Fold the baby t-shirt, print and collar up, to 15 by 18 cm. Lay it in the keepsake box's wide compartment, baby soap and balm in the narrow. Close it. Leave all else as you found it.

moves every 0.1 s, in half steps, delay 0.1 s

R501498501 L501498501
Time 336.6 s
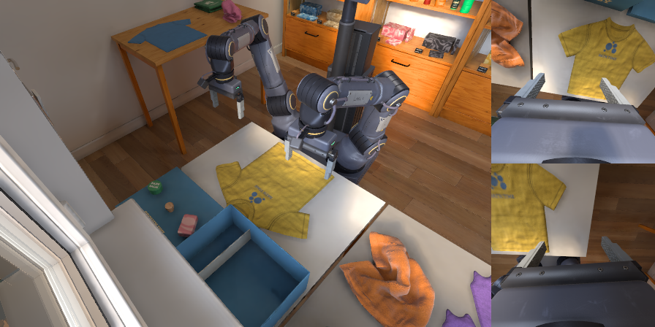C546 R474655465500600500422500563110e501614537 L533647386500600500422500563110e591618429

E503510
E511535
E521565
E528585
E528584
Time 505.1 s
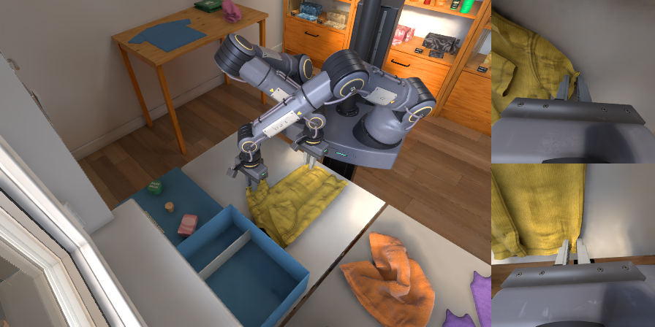C546 R546702437500600500430500572008e486595447 L493702413500600500430500572008e555595415

R503504498500500500497 L506504498500500500497
hold
R501502502
L504502500
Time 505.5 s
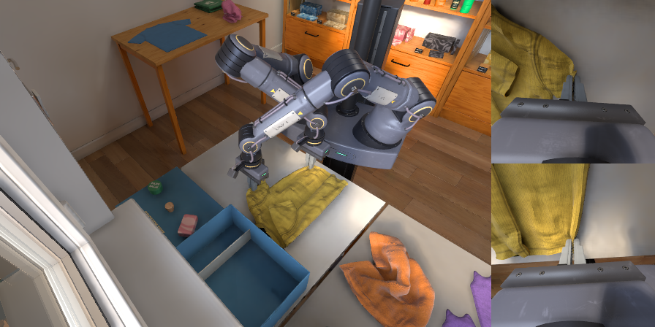C546 R547702437500600500430500572003e487595447 L494702413500600499430500572003e555594415

R501502502501500502497 L504502500500500500497
hold
hold
hold
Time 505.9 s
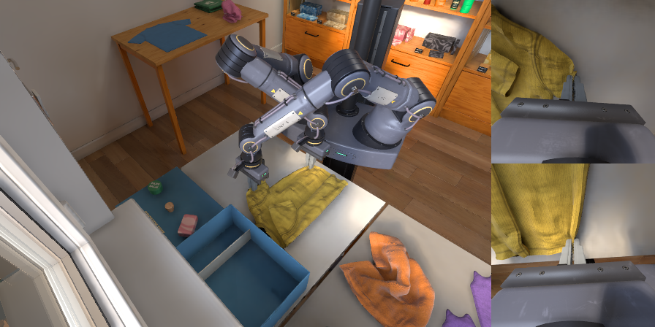C546 R547702437500600500430500572003e487595447 L494702413500600499431500572003e555594415

R501498502 L506492498501500502500
R503492501501500502500 L508480495
R504486500502500503500 L510468494504500502500
R504484500502500503500 L512464492504500502500
R504482500504500502500 L514462489505500504500
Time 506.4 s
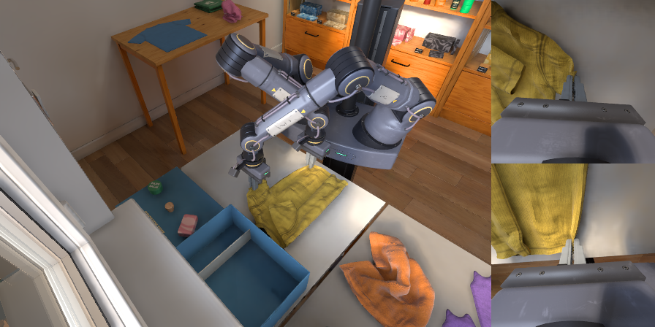C546 R547700437499600501430498572003e488594447 L495699412499600501431499572003e558592414

R503482498504500502500 L514462489
R505482497505500504500 L517462486505498504500
R505482497503500505500 L517462486505498504500
R505486497504500507500 L518468484506500506500
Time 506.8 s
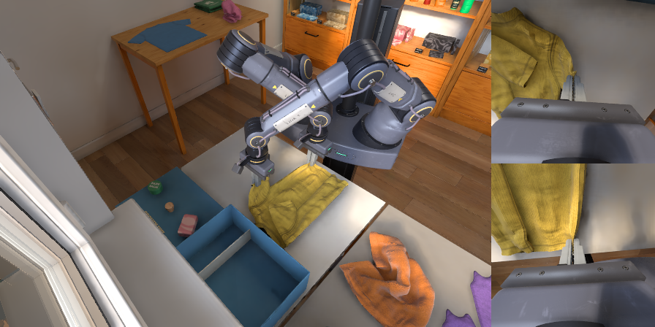C546 R548697436497600504430495572003e489592448 L498691409496600504430495572003e564586411

R505488497507500507500 L520472483507500507500
R507488496510500508500 L523474480508500509500
R507488496511500510500 L524472478511500510500
R507490496509500511500 L524474478511500510500
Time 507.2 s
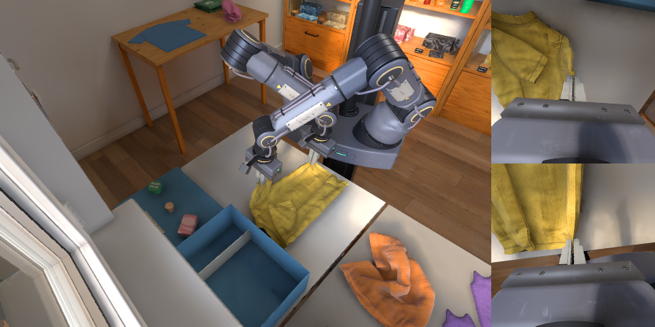C546 R548694435492599508431488571003e491591446 L502685405491599509431488571003e571582406

R508490495510500512500 L527476475511500510500
R508490495512500511500 L527480475511500510500
R508492495512500511500 L527482475512500511500
R507494496511500510500 L525486477510500512500
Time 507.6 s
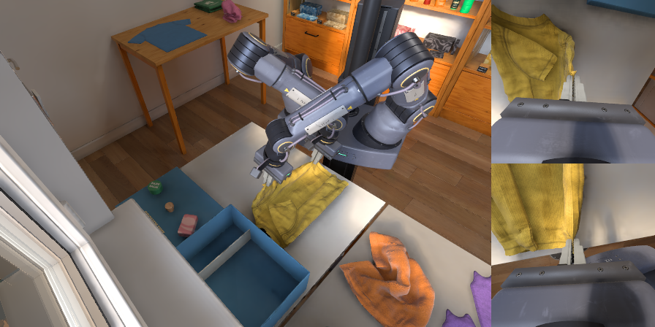C546 R550692434484597516432478570003e496592442 L507680400485597516432478570003e581580399

R507496496509500511500e520516475 L525492477509500511500
R507498496510500512500 L522498479511500510500
R507500496512500511500 L522504479512500511500
R505502497512500511500 L521510481512500511500
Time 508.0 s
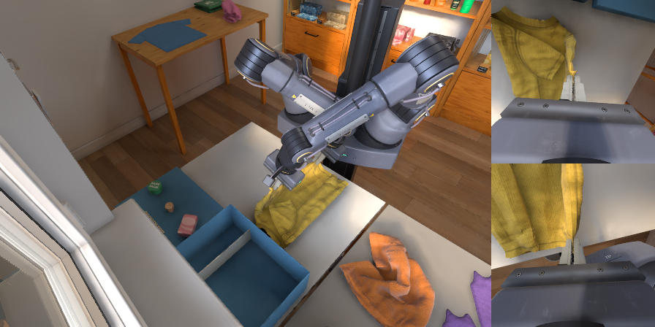C546 R551691432477594524434467568003e501594437 L512678395477594524434467568003e590580393

R505504497509500511500 L520512483512500511500
R505506497509500511500 L520518483511500510500
R503506498511500510500 L520518483509500511500
R504508500511500510500 L518520484509500511500
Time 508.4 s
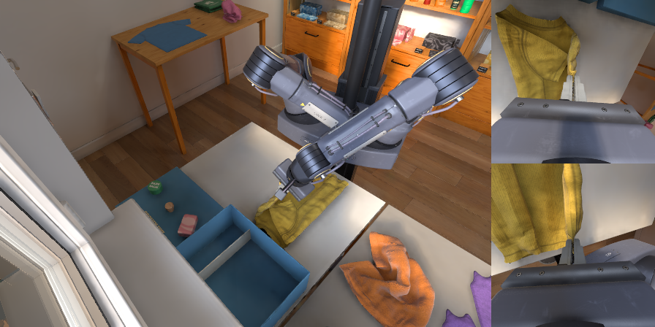C546 R552692431470590531437457565003e507597432 L516681391470590532437456564003e597583386

R505508497509500511500 L516520485511500510500
R503508498509500511500 L517522486511500510500
R503506498508500509500 L517522486508500509500
R504506500508500509500 L516522487508500509500
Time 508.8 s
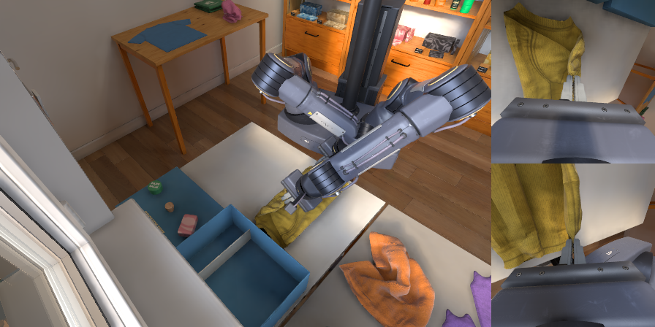C546 R553694430464585538441448561003e512601428 L520686387464585538441447561003e602589379

R504508500507498507500 L512522490507500507500
R503510498506500506500 L511522488507500507500
R502508499506500506500 L511524491506500506500
R502508499506500506500 L511524491506500506500
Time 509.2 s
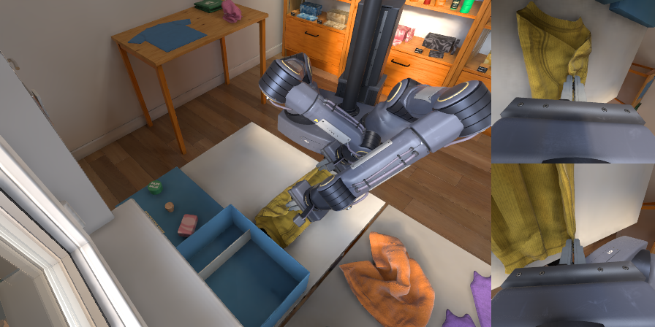C546 R554696430459581542444441558003e516604425 L522690384459581542444441558003e607595374

R504508500506500506500 L509520492506500506500
R503508501506500506500 L508518495505500504500
R502506499 L507516496502500503500
R501502502501500502500 L504510500
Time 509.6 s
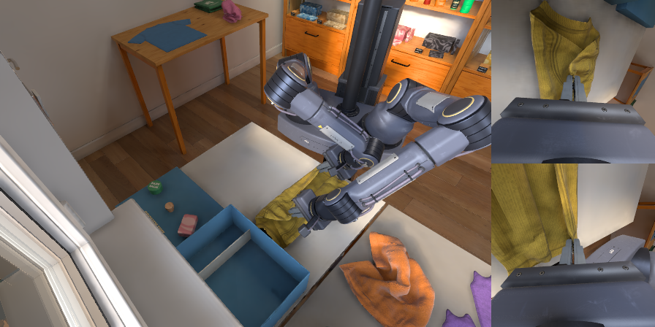C546 R554697429456577546446437555003e520607423 L525695382456577546446436555003e610601370

R499500503 L503504501501500502500
L499498503
hold
hold
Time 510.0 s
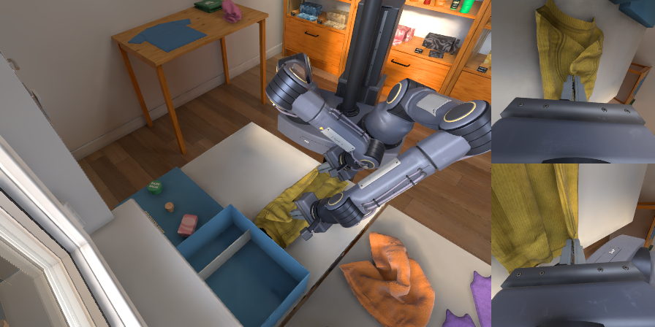C546 R554698429455577546447436555003e521608423 L525697381455576547447435555003e611603369

hold
Re494508499 L499500503
R497500502
hold
R499498503
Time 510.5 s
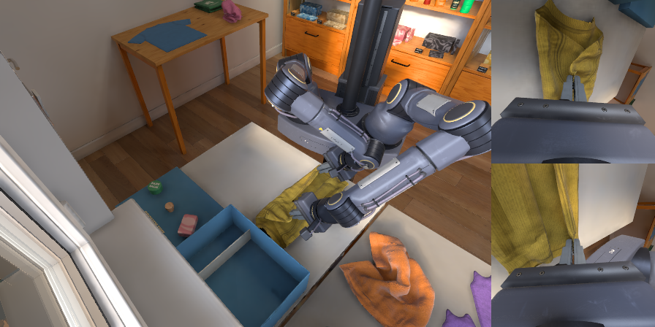C546 R554698429455577546447436555003e520608423 L525697381455576546447435555003e610603370

L499498503
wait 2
R501498502501500502500
R503498498502500503500 L499498503501500502500
R505498497504500502500
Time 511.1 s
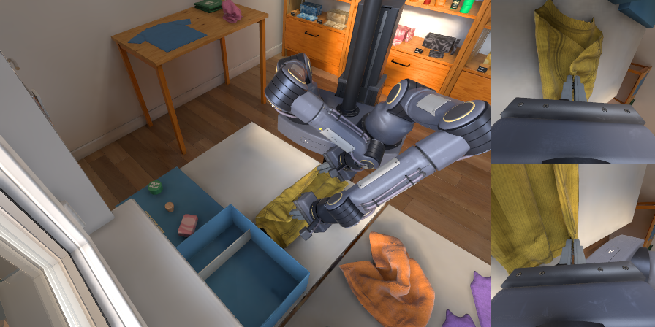C546 R554698429455576546447435555003e520608423 L525697382455576547447435555003e610603370

R507498496505500504500 L498498501502500503500
R507500496 L498496501
R505500497503500505500
R503498501 L499498503501500502500
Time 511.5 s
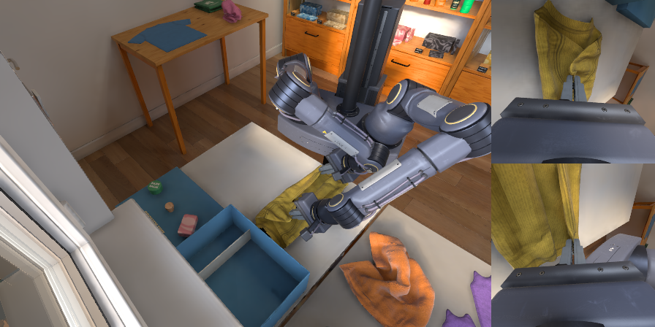C546 R556698428453574548448433553003e523610421 L525696381454575547448434554003e611604369

R501498502
hold
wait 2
R499498503500500500516 L498498501500500500516
hold
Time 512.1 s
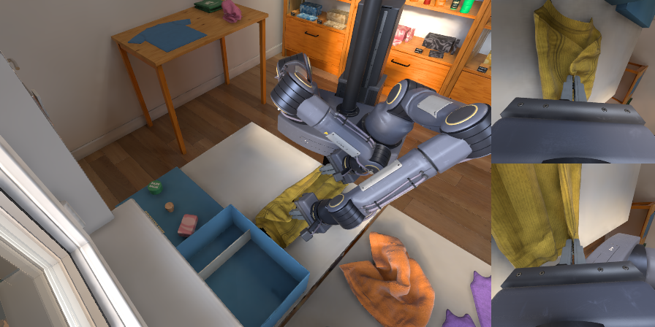C546 R556698427452573549449432553003e524610421 L525696381453574548448433554003e612604369

hold
R501500502
hold
hold
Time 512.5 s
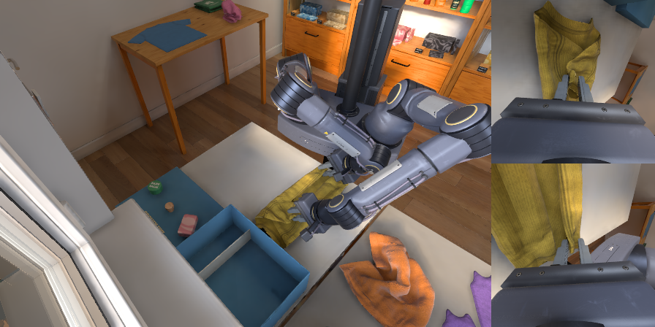C546 R556698427452573549449432552019e524610421 L525696381453574548448433554019e611604369

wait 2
L501498502
R505494497499500498500 L507494496499500498500
R511488491498500497500 L514486489
R515484486495500496500 L516482485497498495500
R515482483493500493500 L518478484494498494500
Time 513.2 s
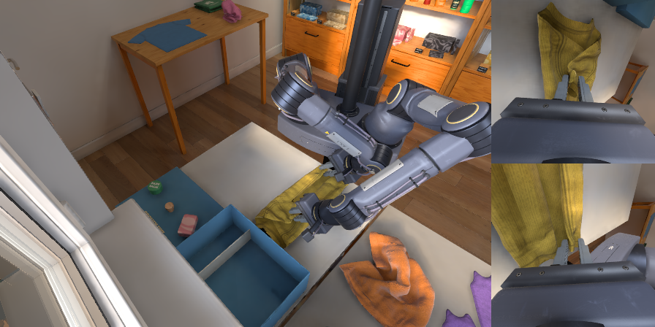C546 R557697426453574549449432553019e524610421 L526695380454575548448434554019e612603369

R516480485492500491500 L515478486493500493500
R516478487492500491500 L515478486492500491500
R512478490490500492500 L511480491493500493500
R509480492490500492500e488486508 L508480495493500493500
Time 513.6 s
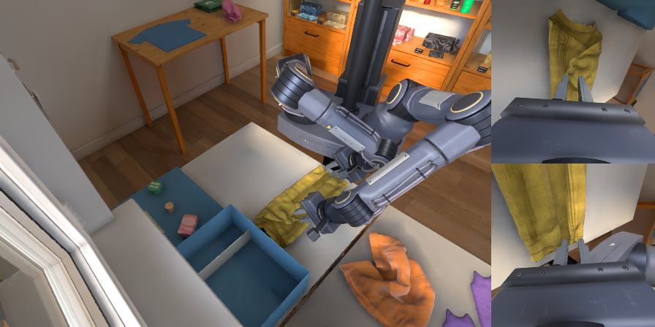C546 R561693423457579545445438556019e524606423 L529691376457579544444439556019e613597372

R507486496e489494505 L505488497
R502494499
hold
hold
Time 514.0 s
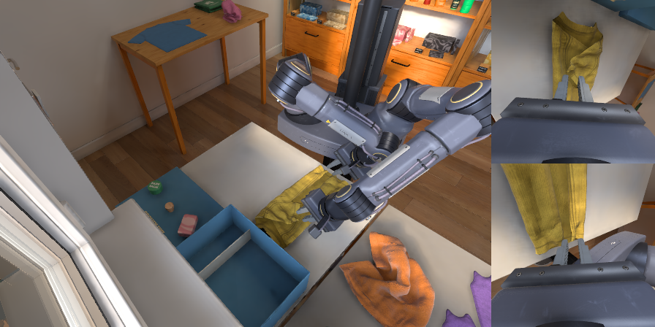C546 R562690421460582541443443559019e523604424 L531689375460582541442442558019e613594374

R498490501497498495520 L503490501494504499521
R497478499492496491500 L507482496490508495500
R497470499490496488500 L510474494486510493500
R496466498489496486500 L511472491483510492500
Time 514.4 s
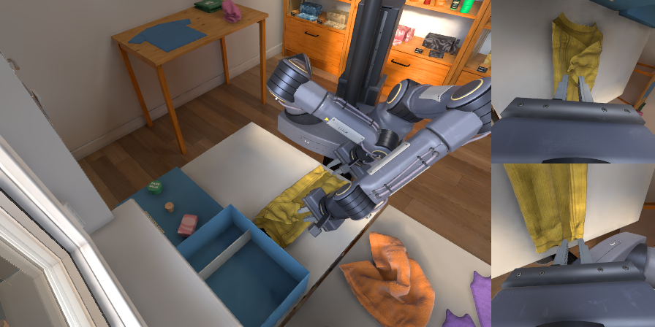C546 R562688421462584539440446559019e521602425 L531687374462584540443445561019e612592375

R493466497486494483500 L512472490483510492500
R491464497485494481500 L511472488482512490500
R486468497485492481500e446474535 L511474488479514490500
R483472496485492481500e446480535 L511476488479516490500
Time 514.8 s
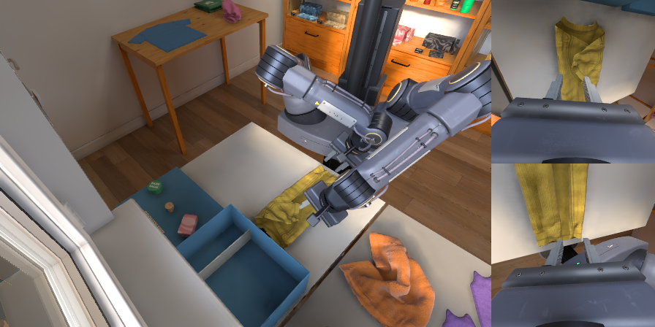C546 R561681420472591529432459561039e513595431 L534681372470590531445457572040e611585380

R476476496489484483500e448484534 L511478488481520493500
R467478500494476487500e452488533 L510484489485526495500
R456482505495470489500e447490539 L508486490486530497500
R445482507497468488500e439490549 L507486488487532499500
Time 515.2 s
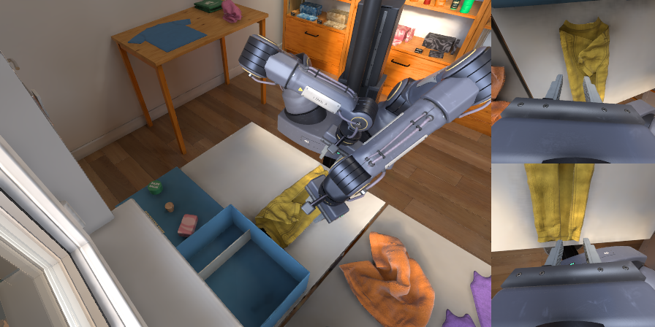C546 R556676419480596519421473555039e502591439 L536677369479595523455470584040e610581384

R434482509497468488500e432492558 L507484488487532499500
R425484510497466488500e428496565 L506486487486532497500
R421486510497466488500e428498573 L504488488486534497500
R417488508497466488500e430502580 L504490488486536497500
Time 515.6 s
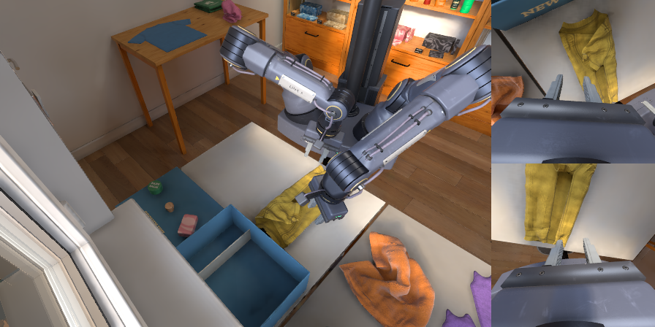C546 R543672420485598512408482536039e488589451 L537674366485597518475479595040e609581385

R421490503497466488500e440508577 L502490489486534497500
R423492499497464488500e444514572 L500492488486534497500
R432494491495464489500e454518558 L499494491486534497500
R443498485496464491500e464522540 L500496493489534498500
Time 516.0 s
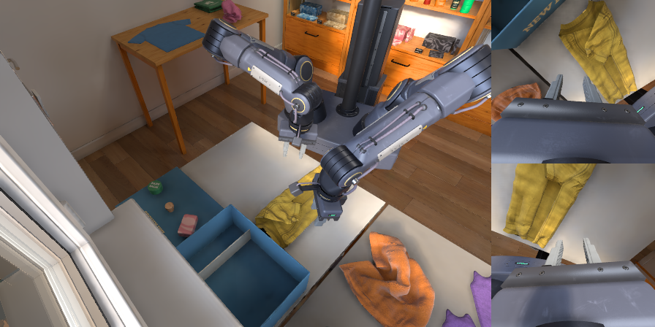C546 R526670421492599507401492512039e475590467 L538673363491599511500489599040e608581385

R448498481498462494500e471524528 L500494493492534498500
R451500479498462497500e476524518 L498494494494534499500
R451500479499464498500e480524513 L497496495494532499500
R453500478499464498500e480526510 L497496495494532499500
